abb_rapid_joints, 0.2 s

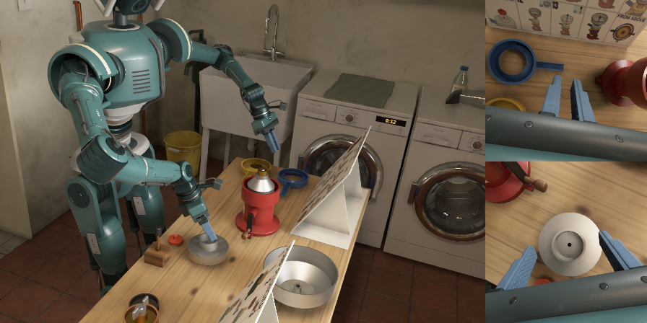R joints 72 46 -117 118 -148 48 61, 383 -125 99, 35 26 -90, 60 -80 1, 90. L joints 33 70 -54 121 -135 61 47, 443 300 189, 49 -6 -87, -11 -99 0, 15. Torso joints 496. Base. Camera 840 -1184 914, -29 84 -46, 93 36 7
T_ROB_R: MoveAbsJ [72.3,45.5,-117.3,118.1,-148.4,47.8,61.3], vmax, fine, tool0;
T_ROB_R: g_MoveTo 89.6;
T_ROB_L: MoveAbsJ [33.2,70.4,-54.4,121.3,-135.4,60.7,47.1], vmax, fine, tool0;
T_ROB_L: g_MoveTo 14.8;
Set_torso [496.3];
Set_base [0.0,0.0,0.0];

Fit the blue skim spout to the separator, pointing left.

T_ROB_L: MoveAbsJ [31.6,69.2,-53.6,121.1,-140.2,64.7,57.3], vmax, fine, tool0;
Set_base [-0.1,0.0,0.0];
